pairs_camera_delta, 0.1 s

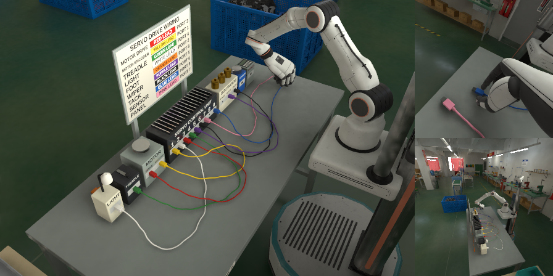R 385 -285 1896, 14 55 82, 86 34 -37, 12, tips 22 43 176, 22 90 178, 9 62 105, -14 57 94, -30 55 84. Base. Camera 1095, -1 -74 -67

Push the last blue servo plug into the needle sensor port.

position x=+0 y=+2 z=+1 rotation rx=-0.1 ry=-0.1 rz=+0.0 grip=-5 thumb thumb_x=+0 thumb_y=+2 thumb_z=+0 index index_x=+1 index_y=-5 index_z=+0 middle middle_x=+0 middle_y=+0 middle_z=+0 ring ring_x=+0 ring_y=+0 ring_z=+0 little little_x=+0 little_y=+0 little_z=+0
